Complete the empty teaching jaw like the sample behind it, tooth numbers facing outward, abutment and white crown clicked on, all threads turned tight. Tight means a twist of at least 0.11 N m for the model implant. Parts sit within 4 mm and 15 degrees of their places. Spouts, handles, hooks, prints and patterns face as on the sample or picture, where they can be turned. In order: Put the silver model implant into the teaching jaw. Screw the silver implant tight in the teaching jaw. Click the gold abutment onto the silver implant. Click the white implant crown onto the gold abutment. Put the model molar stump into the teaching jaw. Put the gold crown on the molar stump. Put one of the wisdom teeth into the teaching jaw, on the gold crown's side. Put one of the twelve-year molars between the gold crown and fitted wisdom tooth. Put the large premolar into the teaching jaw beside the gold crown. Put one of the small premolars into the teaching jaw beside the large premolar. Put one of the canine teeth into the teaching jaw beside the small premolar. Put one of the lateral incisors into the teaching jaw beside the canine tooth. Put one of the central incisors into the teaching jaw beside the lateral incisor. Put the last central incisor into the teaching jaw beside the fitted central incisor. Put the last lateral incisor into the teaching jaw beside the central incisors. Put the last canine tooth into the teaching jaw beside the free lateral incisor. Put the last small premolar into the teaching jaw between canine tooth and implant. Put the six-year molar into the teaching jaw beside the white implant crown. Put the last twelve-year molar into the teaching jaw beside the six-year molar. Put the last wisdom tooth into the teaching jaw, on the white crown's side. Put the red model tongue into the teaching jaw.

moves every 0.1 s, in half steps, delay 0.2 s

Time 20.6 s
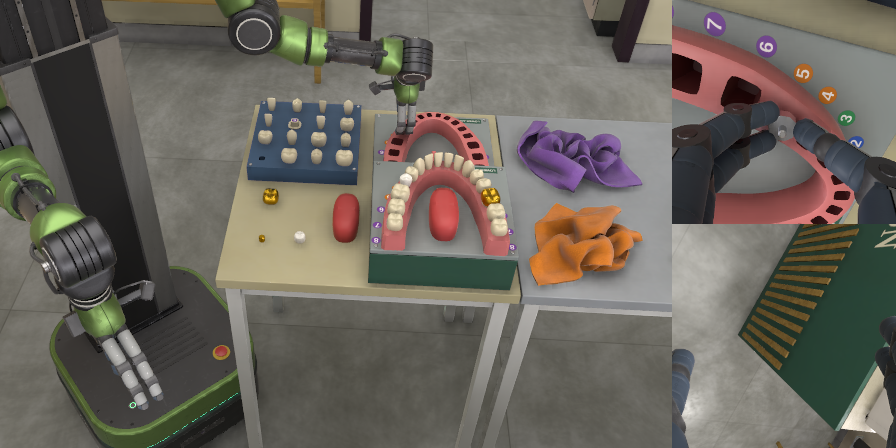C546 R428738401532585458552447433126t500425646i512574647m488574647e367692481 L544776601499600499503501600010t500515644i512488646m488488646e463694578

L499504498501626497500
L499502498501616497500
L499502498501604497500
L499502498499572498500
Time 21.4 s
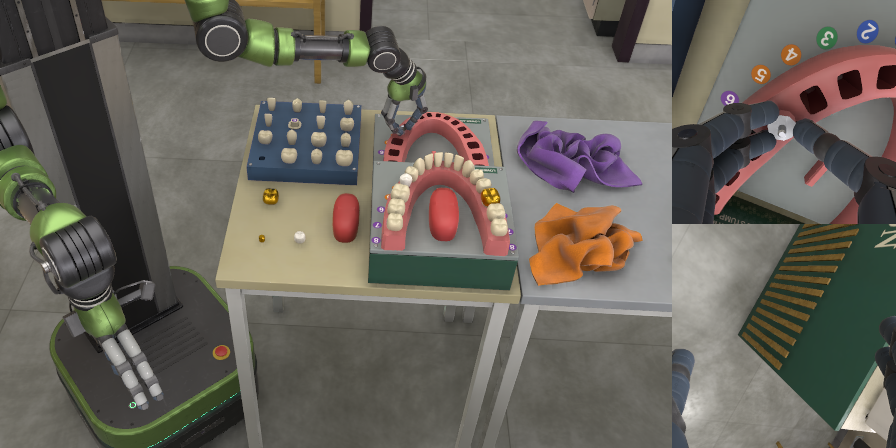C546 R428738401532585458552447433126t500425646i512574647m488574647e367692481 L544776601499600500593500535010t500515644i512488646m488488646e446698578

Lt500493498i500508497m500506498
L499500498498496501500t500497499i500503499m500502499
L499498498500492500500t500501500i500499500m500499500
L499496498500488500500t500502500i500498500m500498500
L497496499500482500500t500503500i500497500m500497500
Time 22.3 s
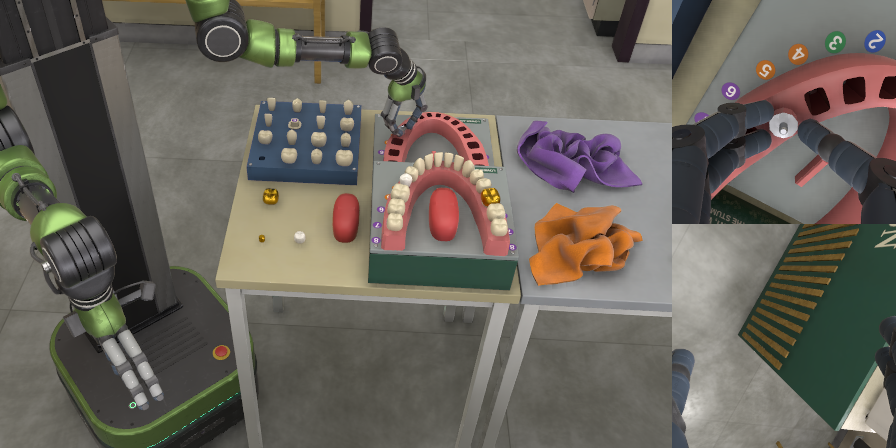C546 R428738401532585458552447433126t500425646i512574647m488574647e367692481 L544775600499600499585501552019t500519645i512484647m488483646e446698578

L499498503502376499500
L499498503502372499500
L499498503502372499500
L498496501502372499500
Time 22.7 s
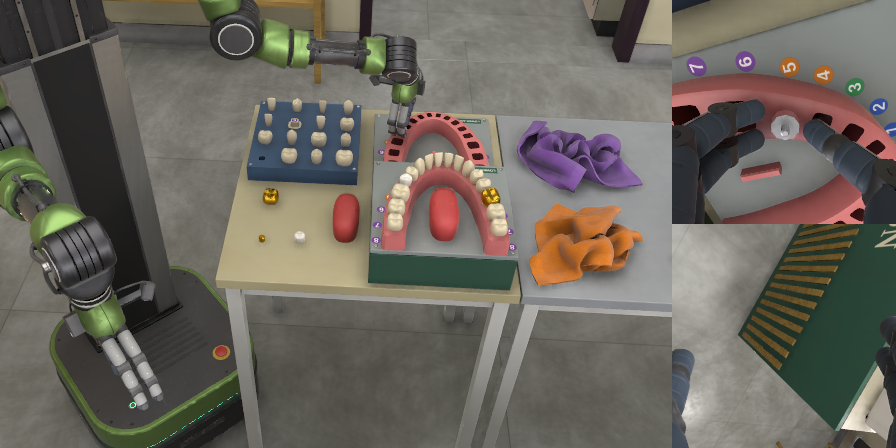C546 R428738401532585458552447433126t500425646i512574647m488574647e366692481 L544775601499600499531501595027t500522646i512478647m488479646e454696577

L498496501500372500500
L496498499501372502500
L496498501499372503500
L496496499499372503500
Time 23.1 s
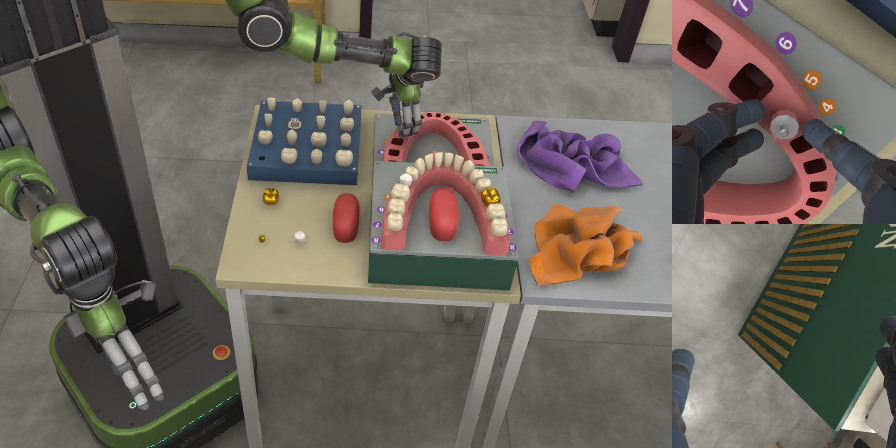C546 R428738401532585458552447433126t500425646i512574647m488574647e366692481 L544775601501600500455501589027t500522646i512478647m488479646e468692578

L496496499498372501500
L496496499500372500500
L496496499501372502500
L496496499499372503500
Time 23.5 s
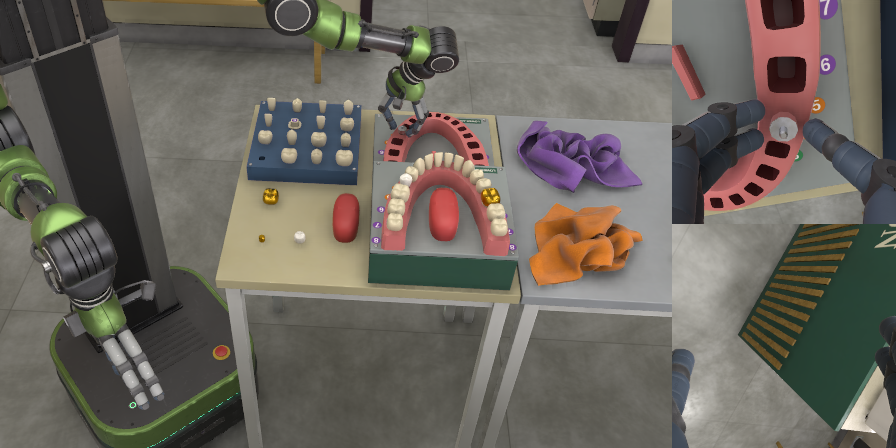C546 R428738401532585458552447433126t500425646i512574647m488574647e366692481 L543775600501600500405501530027t500522646i512478647m488479646e480685582

L498496501498372501500
L498498501498372501500
L497498499500372500500
L497498499500372500500
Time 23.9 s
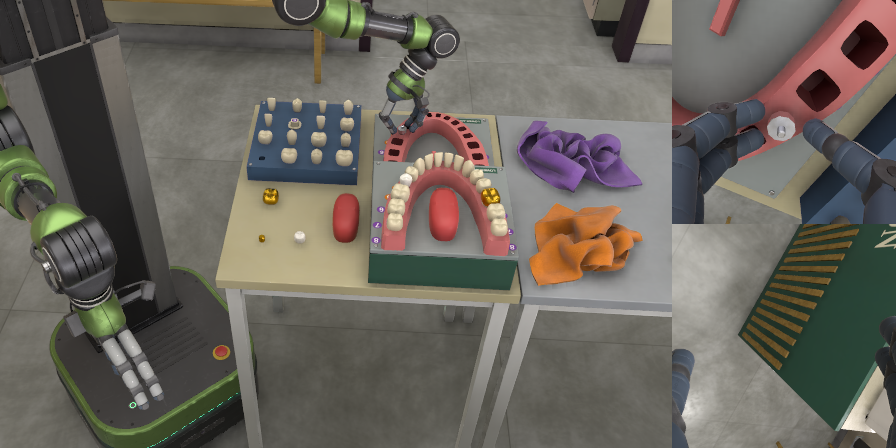C546 R428738401532585458552447433126t500425646i512574647m488574647e366692481 L544775600500600500411500454027t500522646i512478647m488479646e483683588

L497498499500372500500
L497498499497372499500
L497498499497372499500
L498498501499374498500
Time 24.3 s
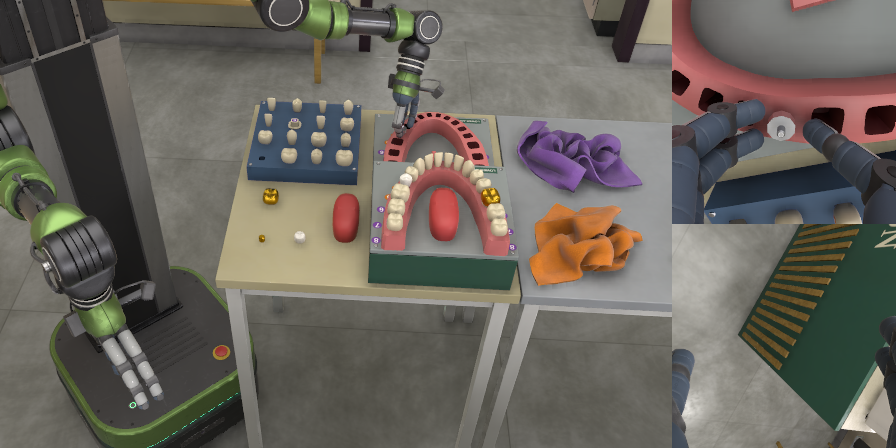C546 R428738401532585458552447433126t500425646i512574647m488574647e366692481 L544775600500600501470501404027t500522646i512478647m488479646e474688590

L498498501500374500500
L498498501500372500500
L498498501499372498500
L498498501501372497500
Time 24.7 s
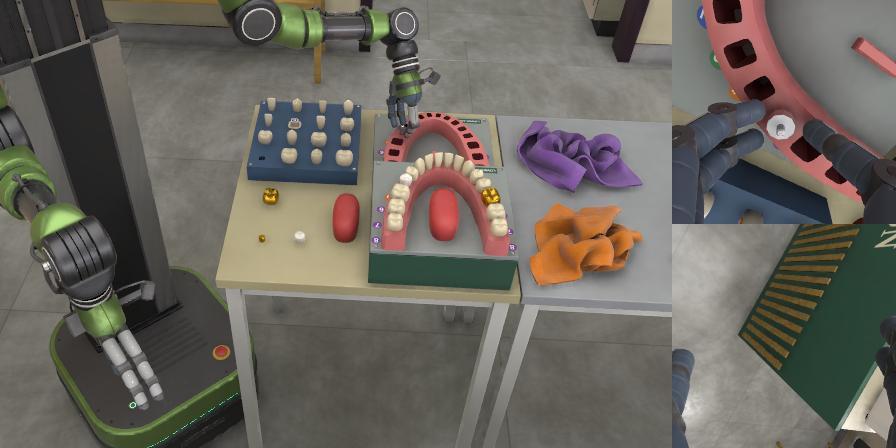C546 R428738401532585458552447433126t500425646i512574647m488574647e366692481 L544775600499600500547501412027t500522646i512478647m488479646e461694586

L498498501501378497500
L500498500501388497500
L500498500501400497500
L500502500501432497500
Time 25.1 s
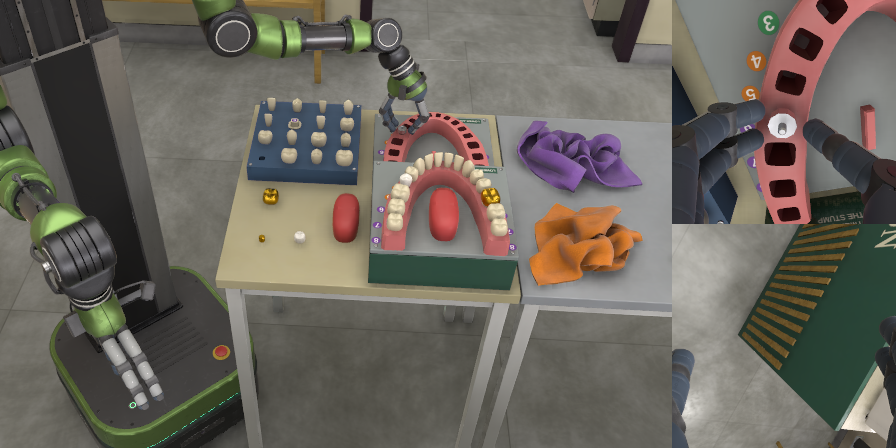C546 R428738401532585458552447433126t500425646i512574647m488574647e367692481 L544775600499600500595501469027t500522646i512478647m488479646e449697581

L500506500499464498500
hold
L498504501
hold
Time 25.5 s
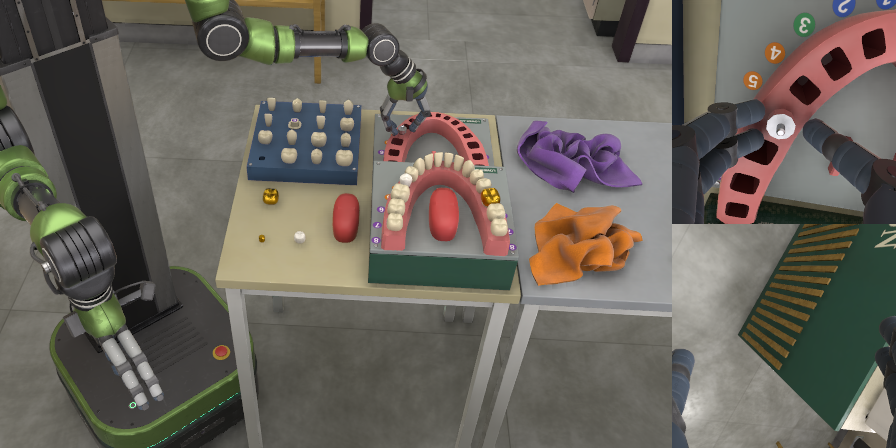C546 R428738401532585458552447433126t500425646i512574647m488574647e367692481 L544776600500600500600500507027t500522646i512478647m488479646e446698579

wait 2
Lt500496500i500504500m500503500
Lt500495500i500505500m500504500
Lt500495500i500505500m500504500
Lt500495500i500505500m500505500
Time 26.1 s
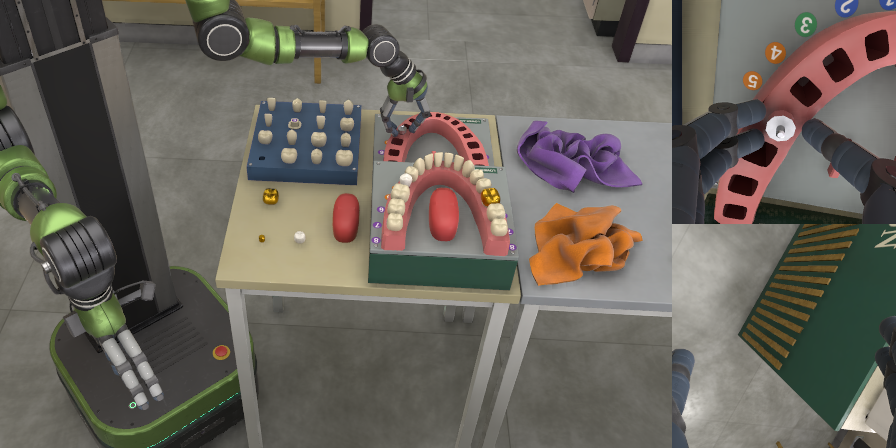C546 R428738401532585458552447433126t500425646i512574647m488574647e366692481 L544776600500600500600500508026t500522646i512479647m488479646e446697579

Lt500495500i500505500m500504500
Lt500495500i500502500m500504500
Lt500500499i500500499m500505500
Lt500500499i500500499m500505500
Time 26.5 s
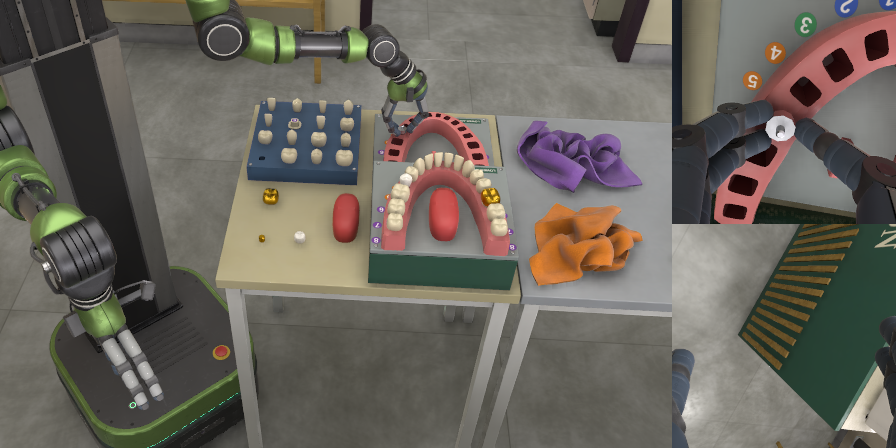C546 R428738401532585458552447433126t500425646i512574647m488574647e366692481 L544776600500600500600500508014t500516646i512484647m488485646e446697579

Lt500495498i500505498m500502499
Lt500487495i500510497m500506497
L498498501500504500500t500484494i500513496m500508496
L496498501500532500500i500511496m500509496
L496498499500564500500i500512496
L496498499500592500500t500484493m500509496
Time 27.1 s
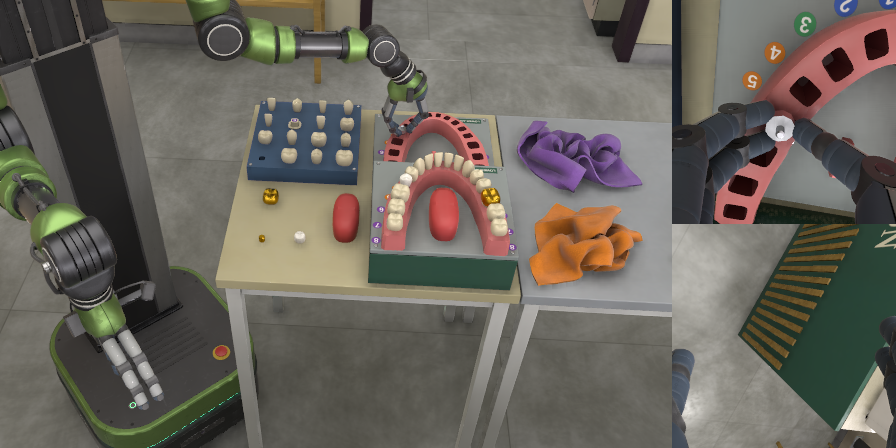C546 R428738401532585458552447433126t500425646i512574647m488574647e366692481 L544777600500600500600500506011t500514645i512485646m488487646e446697579

L496498499499612498500t500482492i500514495m500510496
L496498499499624498500t500481491i500515494m500512495
L496498499499630498500
L496498499497630499500
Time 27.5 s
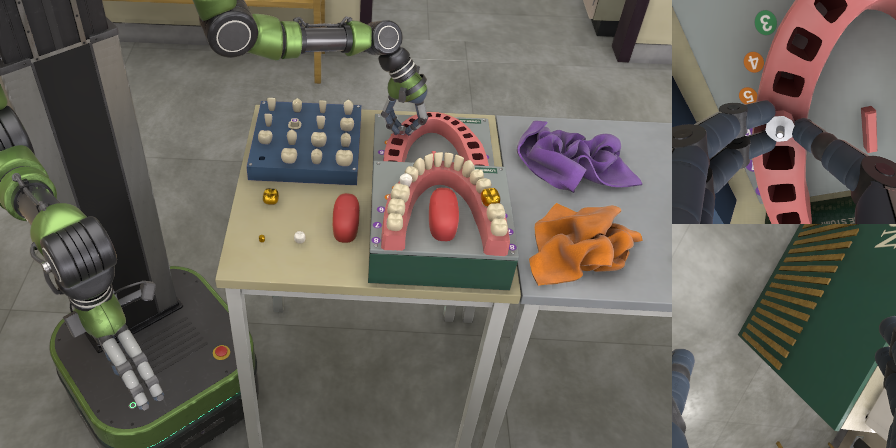C546 R428738401532585458552447433126t500425646i512574647m488574647e366692481 L544777600499600501588501452010t500514645i512485646m488488646e450697581

L496498501498632501500
L496498501498632501500
L496498501498632501500
L498498501498632501500
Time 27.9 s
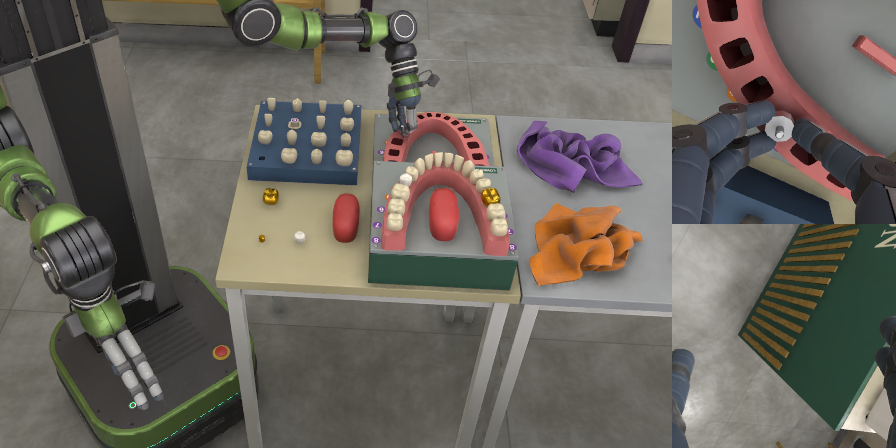C546 R428738401532585458552447433126t500425646i512574647m488574647e366692481 L544777600500600501527501404010t500513645i512485646m488488646e461694586

L499498503499632503500
L499498503499632503500
L499498503499630503500
L498498501501630502500
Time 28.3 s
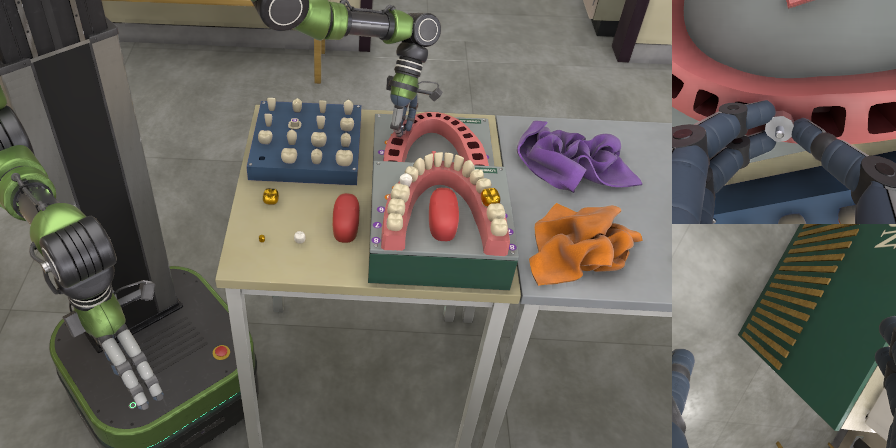C546 R428738401532585458552447433126t500425646i512574647m488574647e366692481 L543777600501600501449501414010t500513645i512485646m488488646e475687590

L498496501500632500500
L500496500500632500500
L500498500501632502500
L500498500503632501500
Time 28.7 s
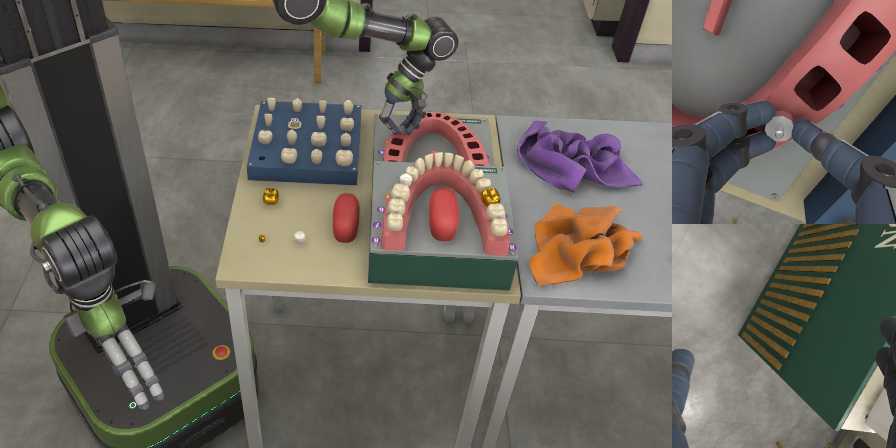C546 R428738402532585458552447433126t500425646i512574647m488574647e367692481 L543777601501600500403501476010t500513645i512485646m488487646e484683588

L500498500502634499500
L499498498502634499500
L499498498502632499500
L501498497502632499500
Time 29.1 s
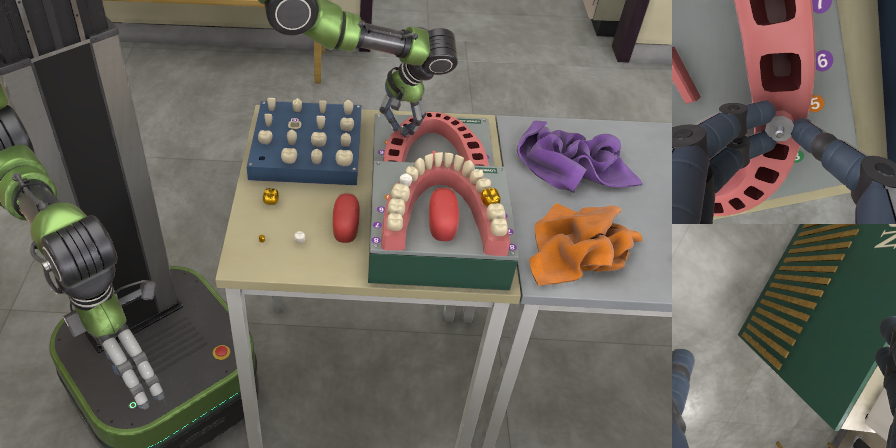C546 R428738402532585458552447433126t500425646i512574647m488574647e367692481 L543777601500600499415501553010t500513645i512485646m488487646e481685582

L499498498502632499500
L499496498502622499500
L499496496502596499500
L497496497501568497500
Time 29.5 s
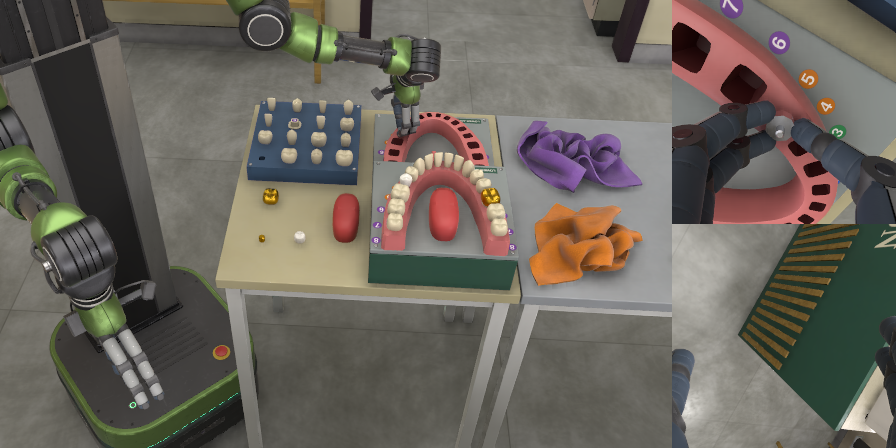C546 R428738402532585458552447433126t500425646i512574647m488574647e367692481 L544777601500600499478500598010t500513645i512485646m488488646e468692578

L497496497499552498500
L497496497499546498500
L497496497499546498500
L497496497499556498500
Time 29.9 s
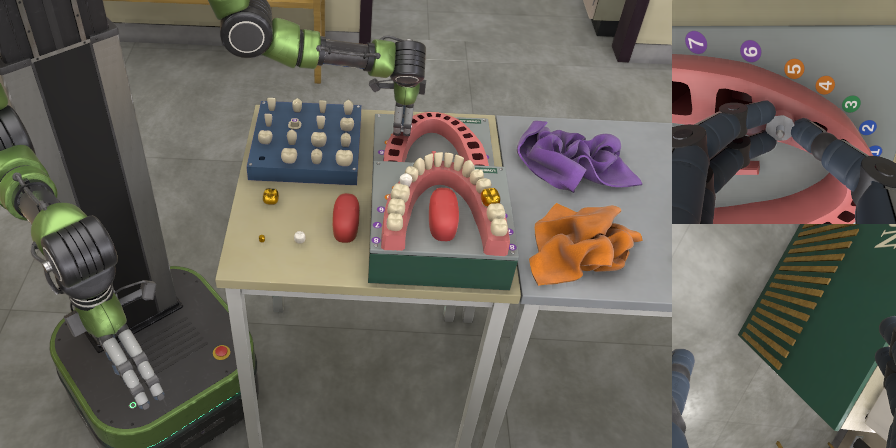C546 R428738402532585458552447433126t500425646i512574647m488574647e367692481 L544777601499600500520500598010t500514645i512485646m488488646e459695577

L497498497499584498500
L497498497499606498500
L496498495499612498500
L495498498499606498500
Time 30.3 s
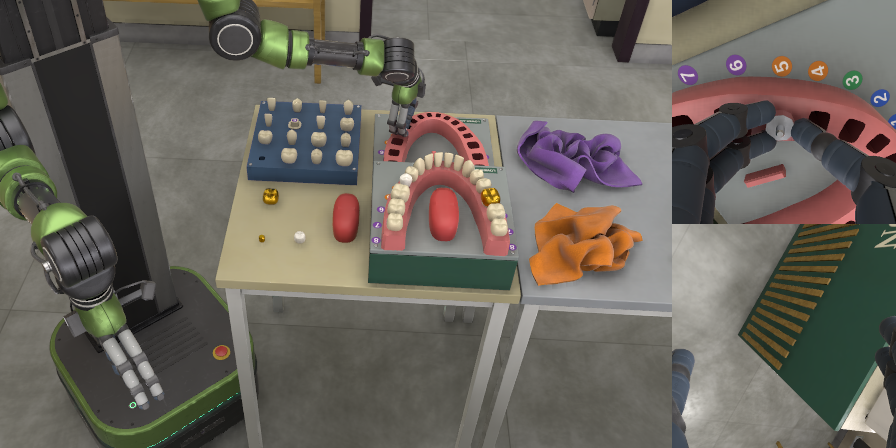C546 R428738401532585458552447433126t500425646i512574647m488574647e366692481 L544777601499600500557501582010t500514645i512485646m488488646e453696577

L495496498499578498500
L496496499499544498500
hold
hold
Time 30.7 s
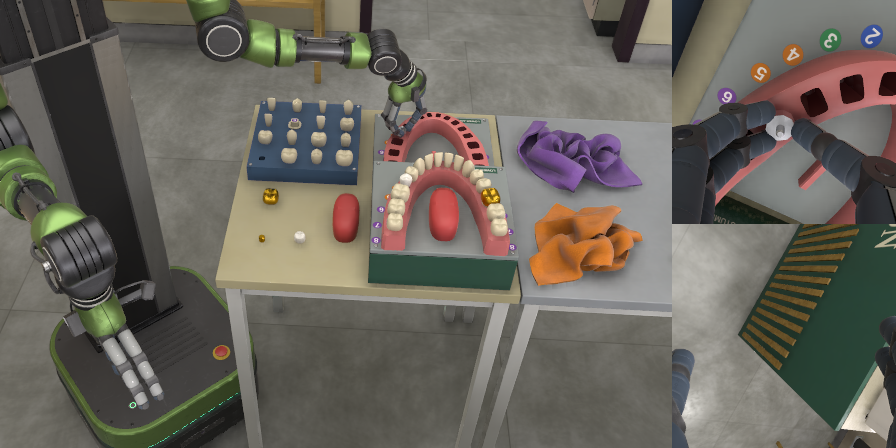C546 R428738402532585458552447433126t500425646i512574647m488574647e366692481 L544777601500600500592500539010t500514645i512485646m488488646e446697578

hold
L496496499500496500500t500483493i500514495
L496494499500492500500t500492497i500506498m500505498
L496492499500488500500t500501500i500499500m500499500
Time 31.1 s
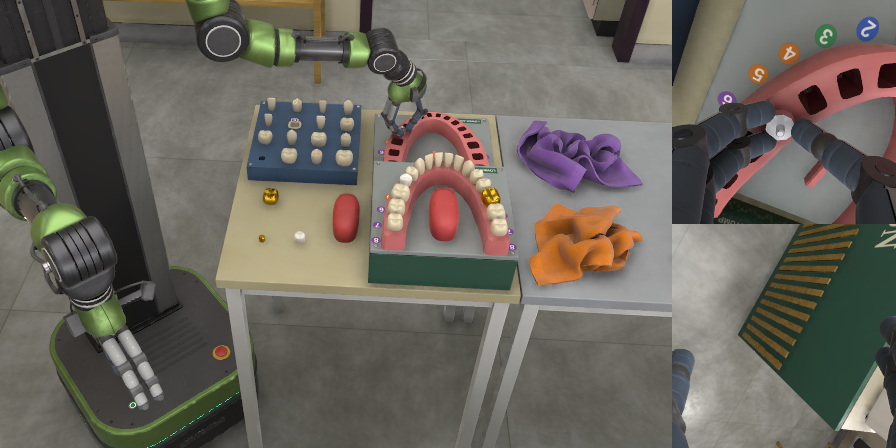C546 R428738401532585458552447433126t500425646i512574647m488574647e366692481 L544777601500600500594500535010t500514645i512485646m488488646e446698578

L496492499500482500500t500502500i500498500m500498500
L496492499498454501500t500503500i500497500m500497500
L496492501500424500500t500503500i500496500m500496500
L497494503500398500500t500505499i500495500m500494500
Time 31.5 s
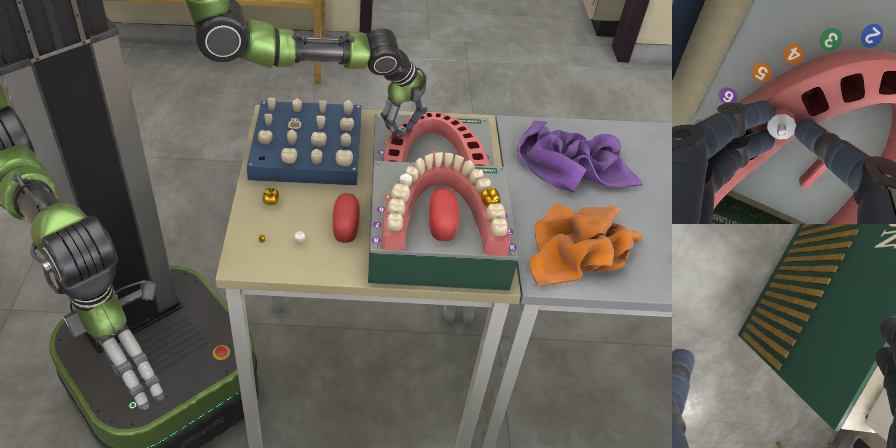C546 R428738401532585458552447433126t500425646i512574647m488574647e366692481 L544776600500600500590500544015t500517646i512484647m488486646e446698578

L499494503502384499500t500505499m500494500
L499496503502376499500t500504500
L501496502502372499500t500501500
L499496503502372499500
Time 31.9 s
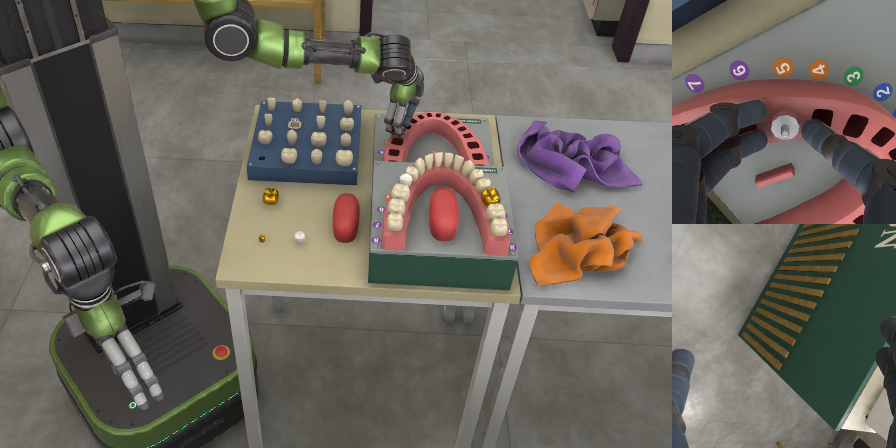C546 R428738401532585458552447433126t500425646i512574647m488574647e366692481 L543775601499600499548501588025t500522645i512479647m488480646e451697577

L498496501500372500500
L496496501500372500500
L496496499500372500500
L496498499501372502500
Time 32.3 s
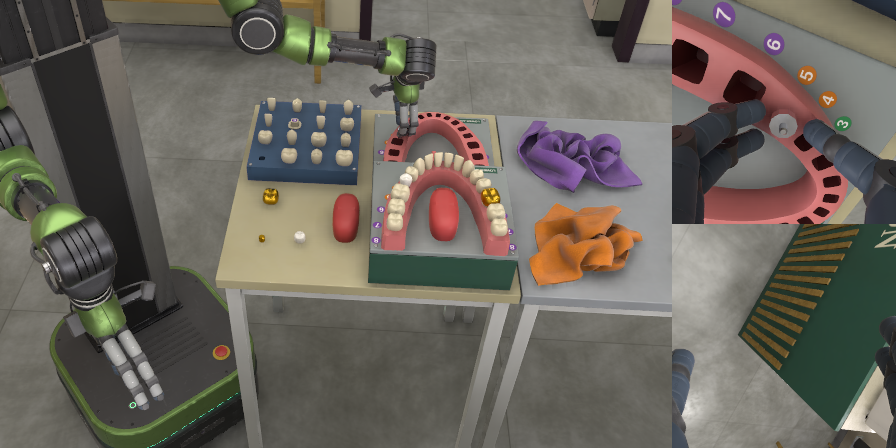C546 R428738401532585458552447433126t500425646i512574647m488574647e366692481 L544775601501600500472501596027t500523645i512479647m488479646e464693578

L496498499499372503500
L496496499499372503500
L496496499498372501500
L497496499500372500500
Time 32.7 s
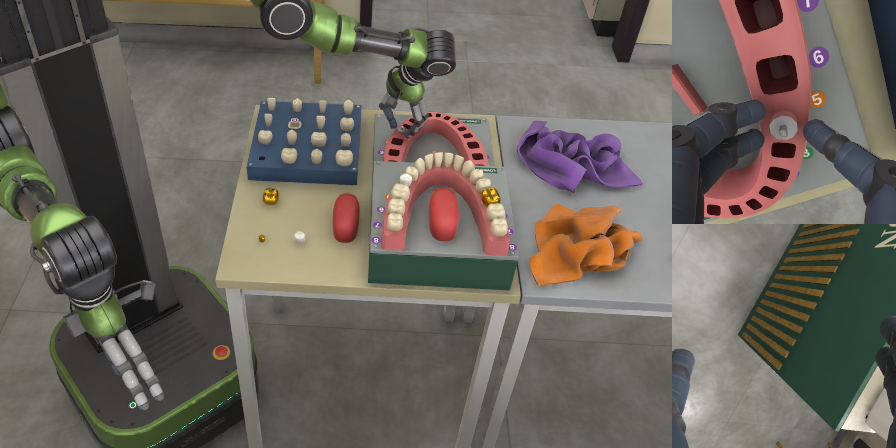C546 R428738401532585458552447433126t500425646i512574647m488574647e366692481 L543776600501600500412501547027t500523645i512479647m488479646e478687581

L496496499500372500500
L498496501498372501500
L496498499498372501500
L497498499498372501500
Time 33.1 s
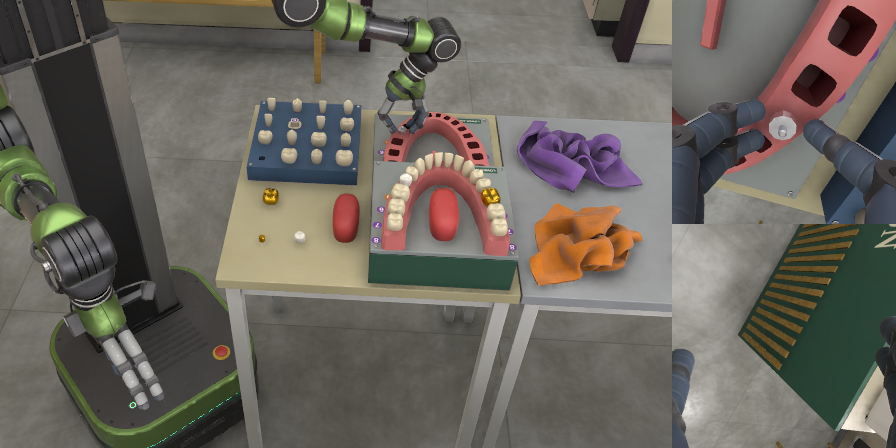C546 R428738401532585458552447433126t500425646i512574647m488574647e366692481 L543775600501600501404501470027t500523645i512479647m488479646e483683587

L497498499498372501500
L500498500498372501500
L500498500500372500500
L498496501499372498500
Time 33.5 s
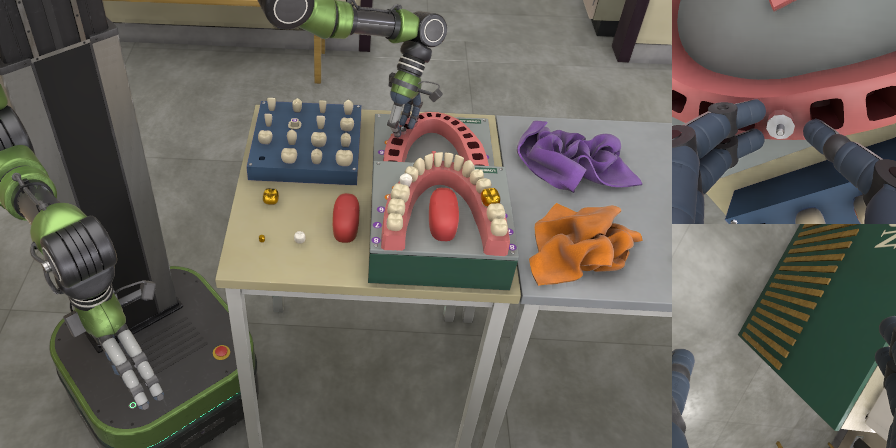C546 R428738401532585458552447433126t500425646i512574647m488574647e366692481 L544775600500600501454500411027t500523645i512479647m488479646e477686590

L497496499499372498500
L497498499499372498500
L498498501499372498500
L498498501499374498500
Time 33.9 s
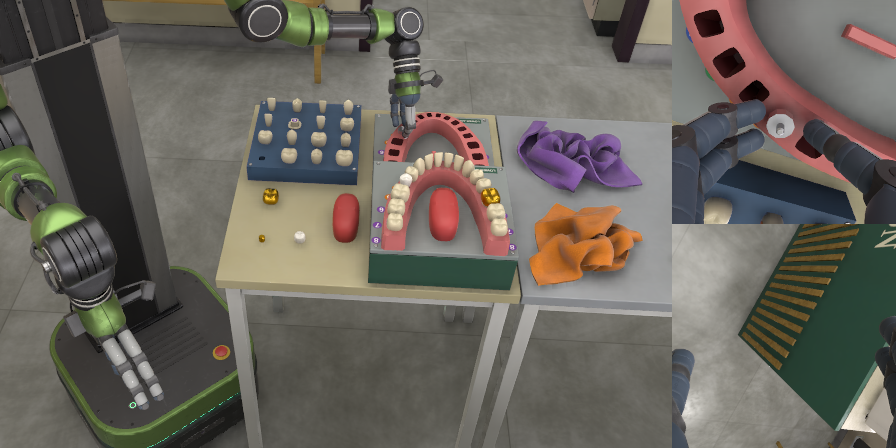C546 R428738401532585458552447433126t500425646i512574647m488574647e366692481 L544775600499600501531501405027t500523645i512479647m488479646e464692587

L498498501499374498500
L498498501501378497500
L498498501501386497500
L501498502501402497500
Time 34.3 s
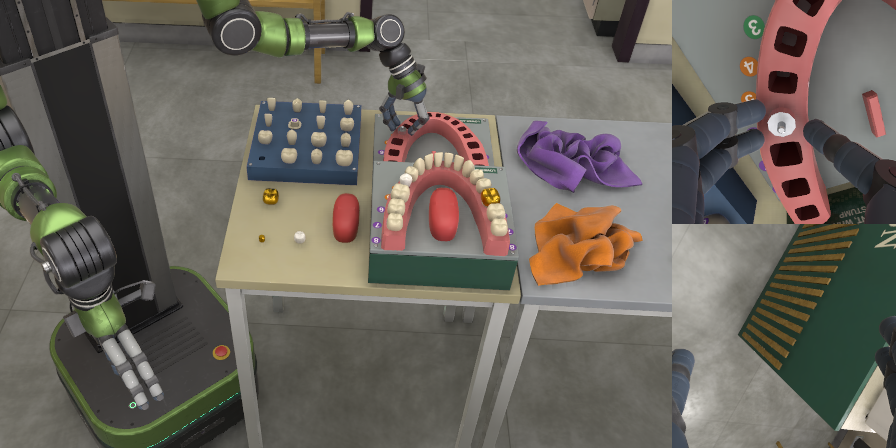C546 R428738401532585458552447433126t500425646i512574647m488574647e367692481 L544775600499600500589501454027t500523645i512479647m488479646e451696582

L500502500499436498500
L500506500499468498500
hold
L498504501
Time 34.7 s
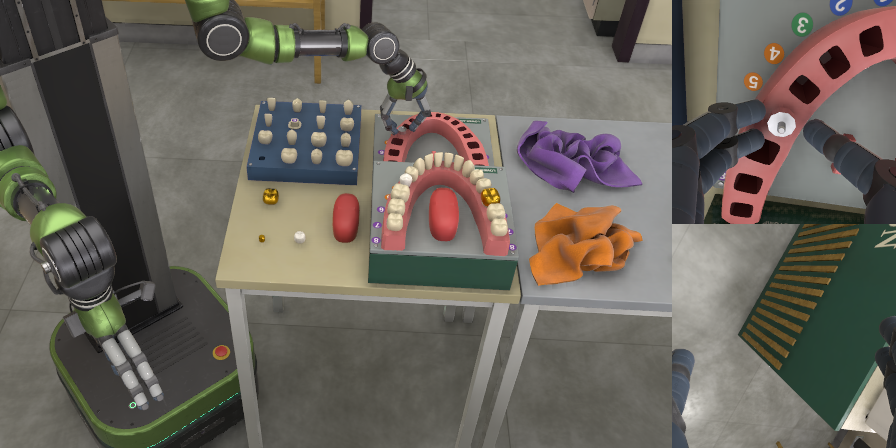C546 R428738401532585458552447433126t500425646i512574647m488574647e367692481 L544776600500600500600500506027t500523645i512479647m488479646e446698579

hold
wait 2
Lt500496500i500505500m500504500
hold
Li500505500m500504500
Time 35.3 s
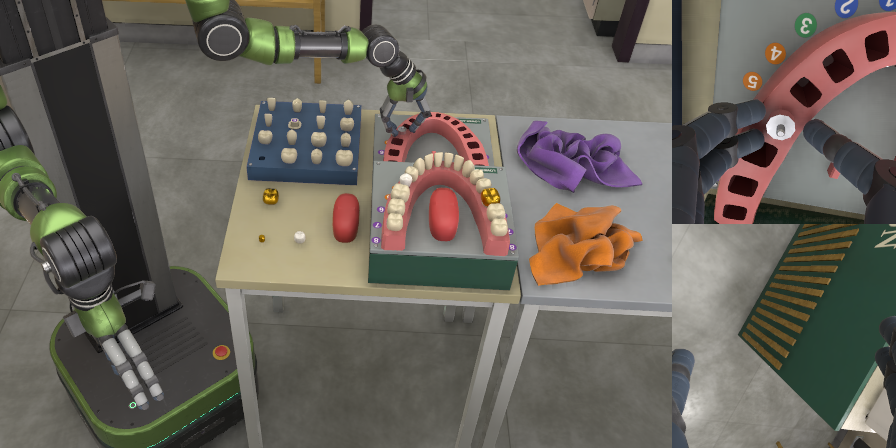C546 R428738401532585458552447433126t500425646i512574647m488574647e366692481 L544776600500600500600500508027t500523645i512479647m488479646e446698579

Lt500496500i500505500m500504500
Li500505500m500504500
Lt500496501i500501500m500504501
Lt500496500m500504500
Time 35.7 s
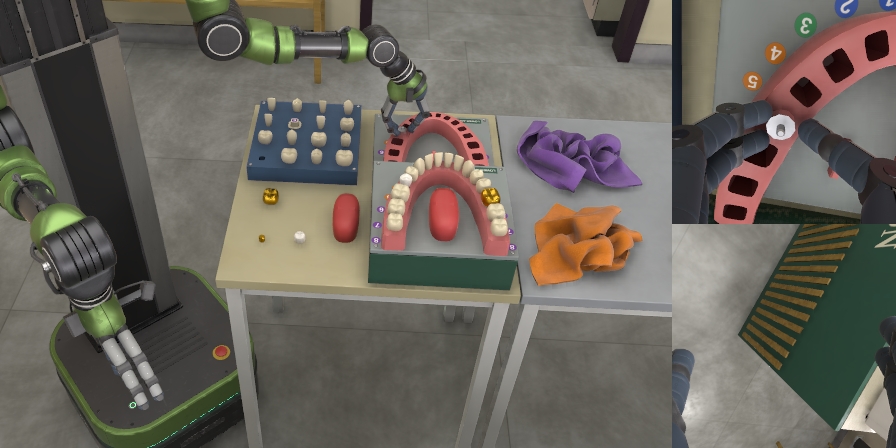C546 R428738401532585458552447433126t500425646i512574647m488574647e366692481 L544776600500600500600500508018t500518645i512484647m488483646e446698579

Lt500501500m500505500
Lt500496498i500505498m500503498
Lt500489495i500511496m500508496
Lt500483492i500515494m500512494
Lt500486494i500512496m500510496
L498498501500508500500
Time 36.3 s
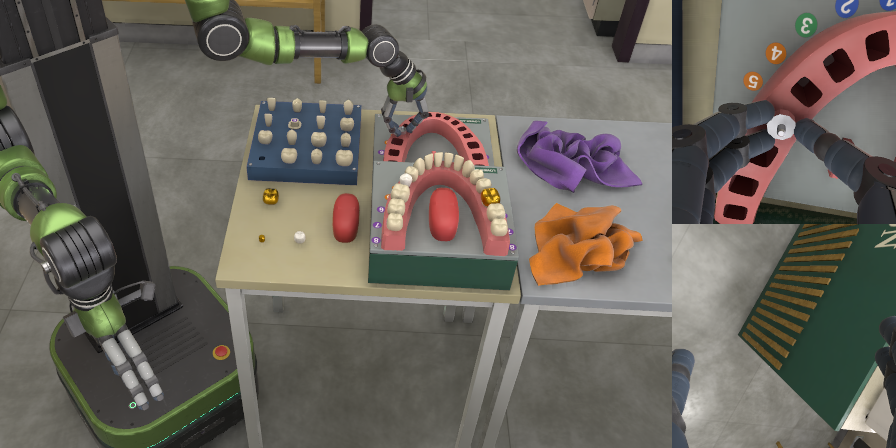C546 R428738401532585458552447433126t500425646i512574647m488574647e367692481 L544777600500600500600500508012t500515645i512486646m488487646e446698579

L496498499500538500500i500512496m500510497
L496498499500572500500i500513495m500510496
L496498499500598500500t500486494m500511496
L497498499499616498500t500483493i500514495
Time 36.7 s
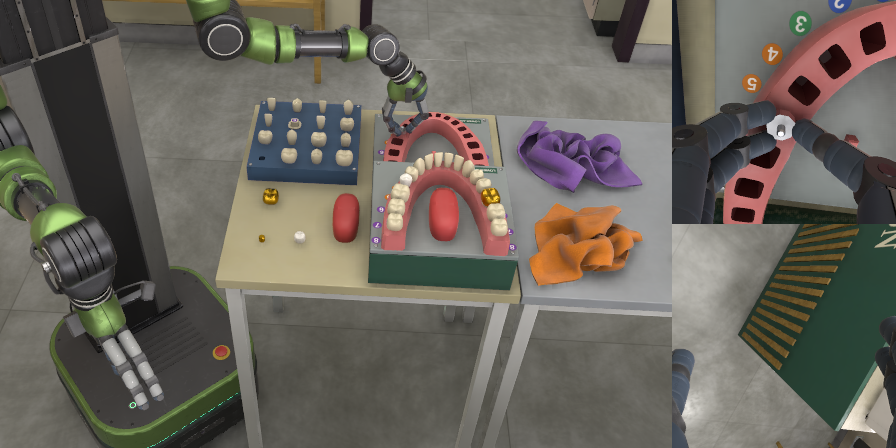C546 R428738401532585458552447433126t500425646i512574647m488574647e367692481 L544777600499600500600501495011t500515644i512486646m488488646e446697579

L497498499499626498500t500482492i500515494m500512495
L497496499497632499500
L497498499497632499500
L498496501498632501500
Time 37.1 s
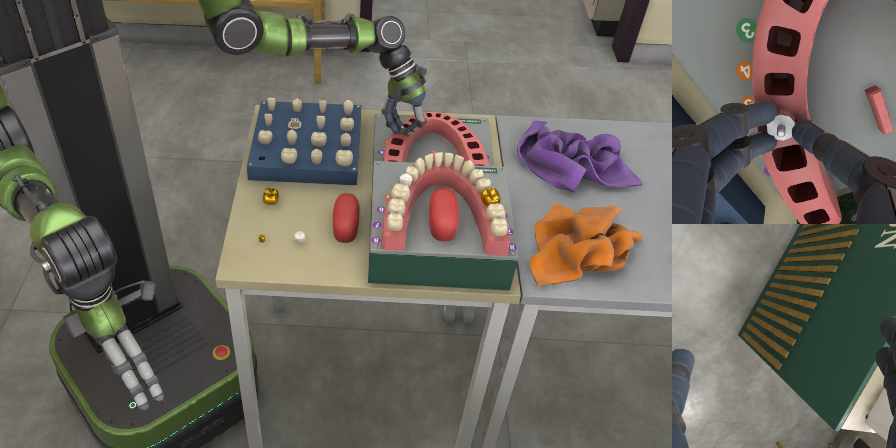C546 R428738401532585458552447433126t500425646i512574647m488574647e366692481 L544777600500600501573501432010t500514644i512486646m488488646e452696582

L498496501498632501500
L498496501498634501500
L498496501498632501500
L498496501499632503500
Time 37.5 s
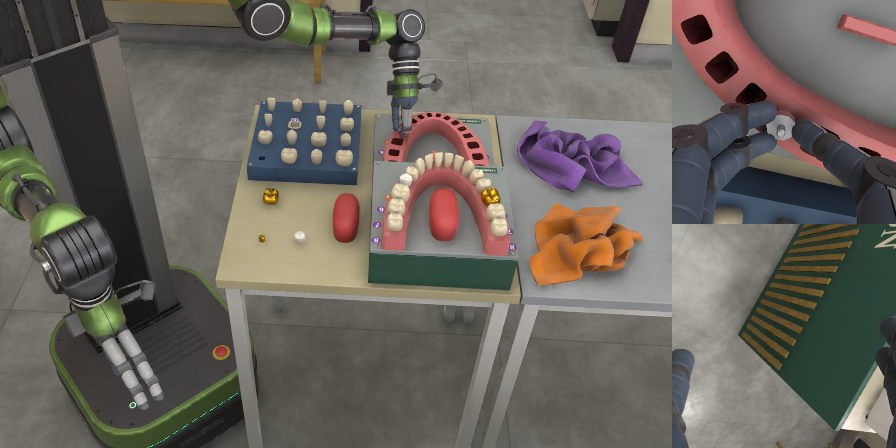C546 R428738401532585458552447433126t500425646i512574647m488574647e366692481 L543777600500600501501501400010t500514644i512486646m488488646e465692588

L498496501501632502500
L498496501501632502500
L498496501501634502500
L498496501501634502500
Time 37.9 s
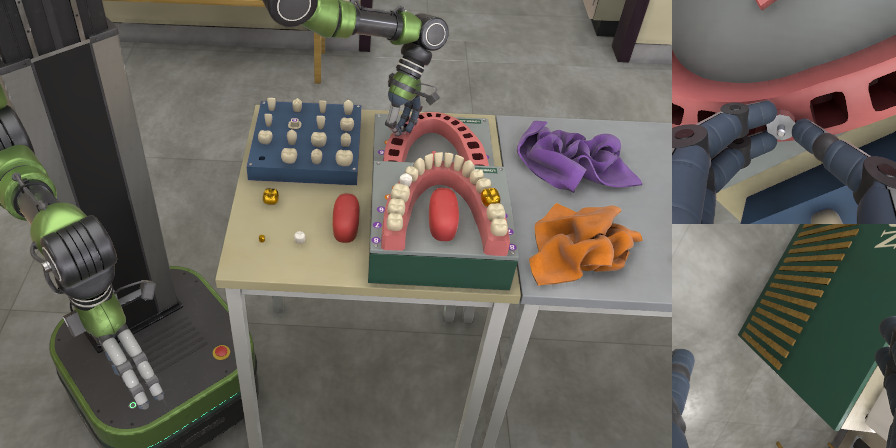C546 R428738402532585458552447433126t500425646i512574647m488574647e367692481 L543777600501600500428501431010t500514644i512486646m488488646e479685590

L498496501501634502500
L498496501502632499500
L500496500502632499500
L499496498502634499500
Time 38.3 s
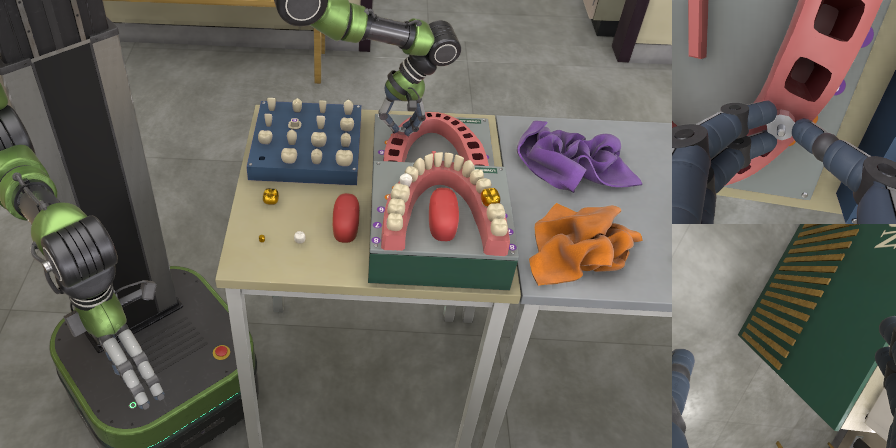C546 R428738402532585458552447433126t500425646i512574647m488574647e367692481 L543777601500600499400500494010t500514644i512486646m488488646e484682586

L499496498502634499500
L499496498502634499500
L499496498504634499500
L499496498504634499500
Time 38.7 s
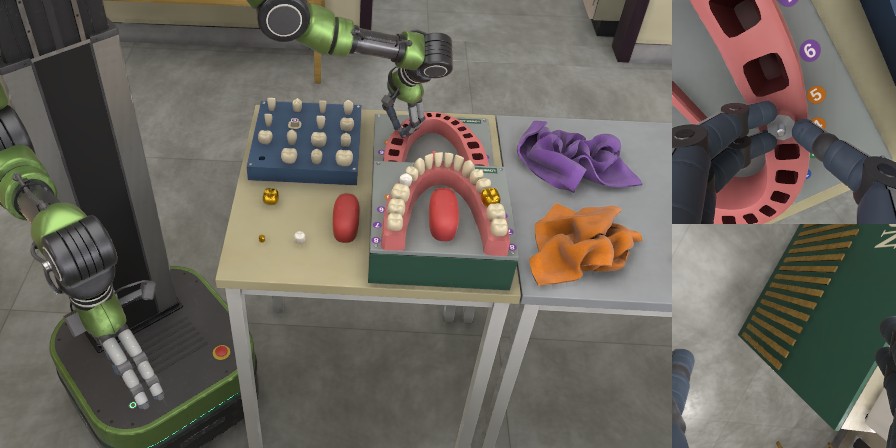C546 R428738402532585458552447433126t500425646i512574647m488574647e366692481 L543777601500600498434501575010t500514644i512486646m488488646e477688581

L499496498501636497500
L497496499501636497500
L496496499501610497500i500516493m500507496
L494498500503566497500i500518492m500504498
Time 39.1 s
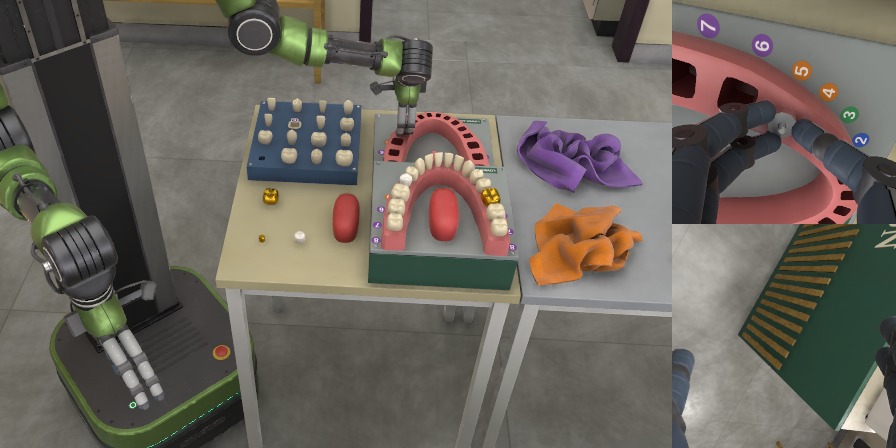C546 R428738401532585458552447433126t500425646i512574647m488574647e366692481 L544777601499600499509501600008t500514644i512485647m488492645e463694578

hold
L492500501501510497500t500487495m500501500
Lt500492497i500516493m500497501
Lt500496499i500513495m500493502
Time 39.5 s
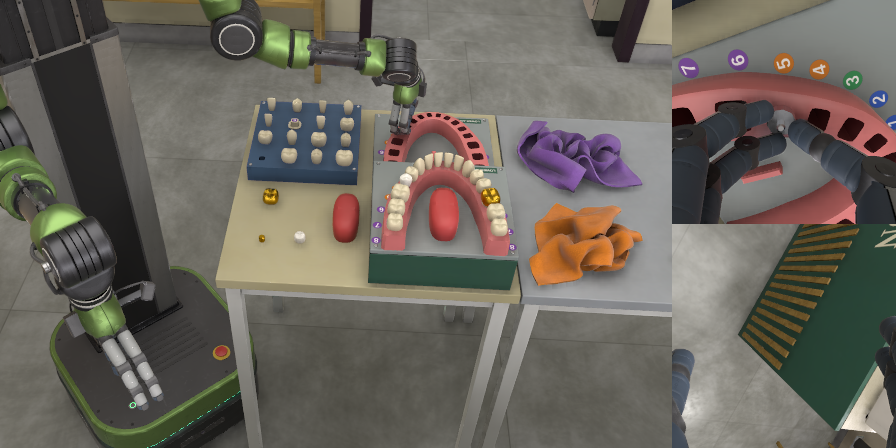C546 R428738401532585458552447433126t500425646i512574647m488574647e366692481 L545776601500600500546500589005t500511643i512484647m488495644e454696577

Lt500500501i500510496m500490503
L492500501i500506498m500496502
L492498501t500499499i500501500m500501500
L492496501t500500499i500499500m500500499
Lt500502499i500497500m500498500
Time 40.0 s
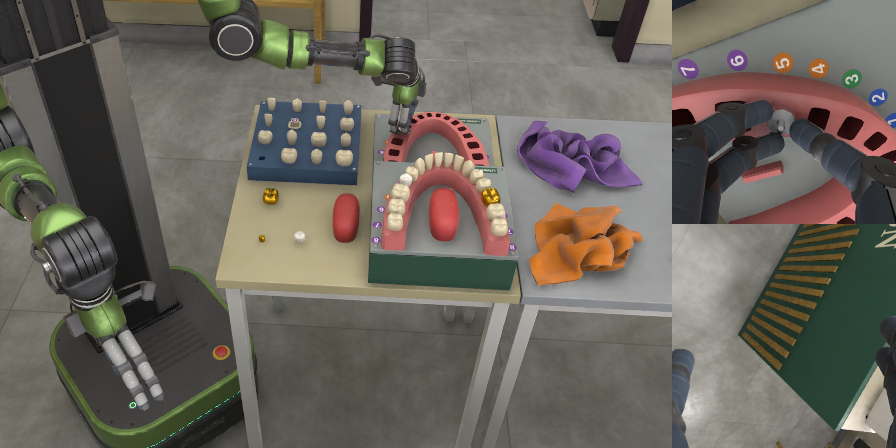C546 R428738401532585458552447433126t500425646i512574647m488574647e366692481 L545776601500600500547500588007t500513644i512484647m488493644e453696577

L492496503500488500500t500503500i500496500m500496500
L492494503500466500500t500507500i500495499m500489501
L492494501500446500500t500507501m500485502
L492496501500434500500t500505501m500483502
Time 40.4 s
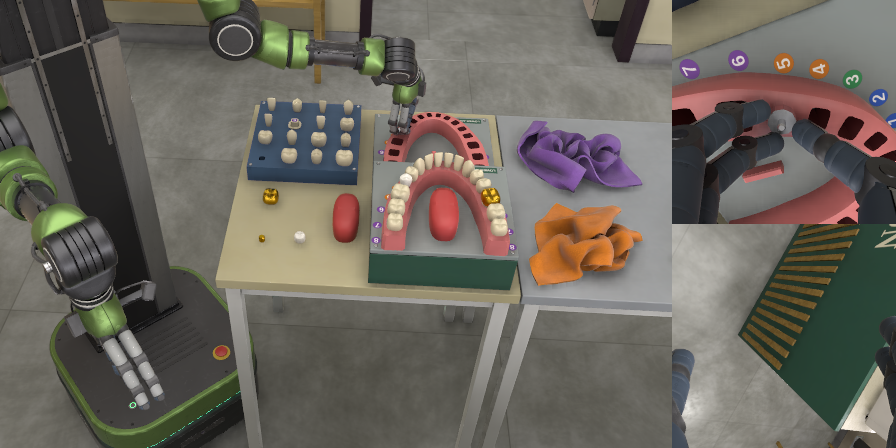C546 R428738401532585458552447433126t500425646i512574647m488574647e366692481 L545776601500600500545500589011t500515644i512481647m488493644e453696577

L498496501500424500500t500503501i500499500m500491502
L501496502500410500500m500498501
L501500502500420500500t500501501
L498506501500450500500i500501500
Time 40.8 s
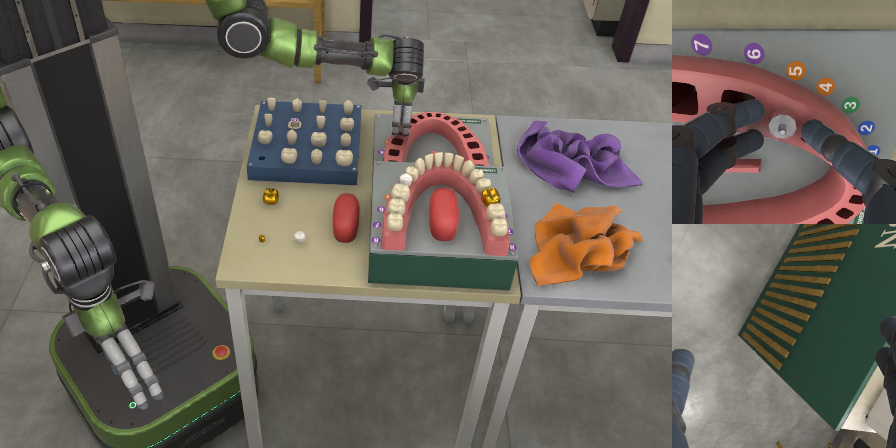C546 R428738402532585458552447433126t500425646i512574647m488574647e366692481 L543775601500600500510500600027t500521645i512478646m488477646e459695577

L496506501
hold
hold
hold
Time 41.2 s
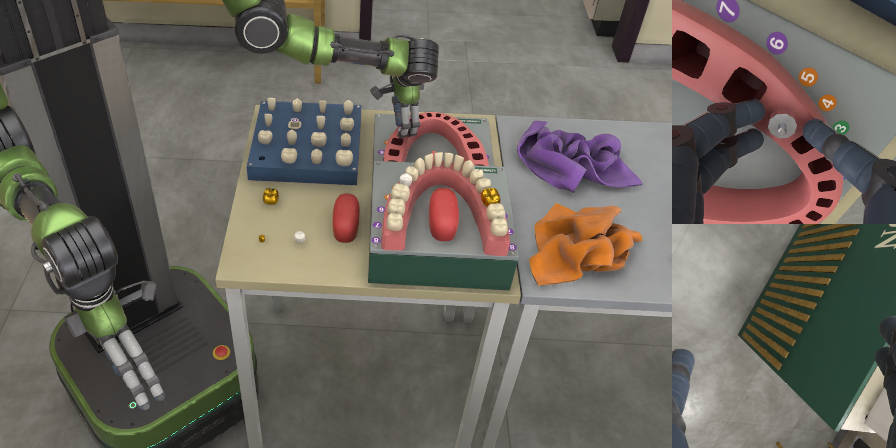C546 R428738401532585458552447433126t500425646i512574647m488574647e366692481 L544776601500600500474500597027t500522646i512478646m488478646e466692578

hold
hold
Lt500495500i500505500m500504500
hold
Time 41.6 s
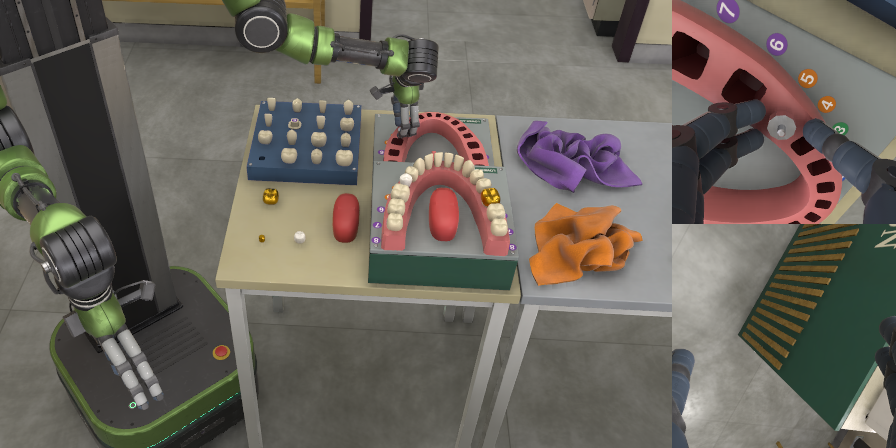C546 R428738401532585458552447433126t500425646i512574647m488574647e366692481 L543776601500600500474500597027t500522646i512479646m488478646e466692578

Lt500495500m500504500
Lt500495500i500505500m500505500
Lt500495500i500505500
Lt500499500i500505500m500505500
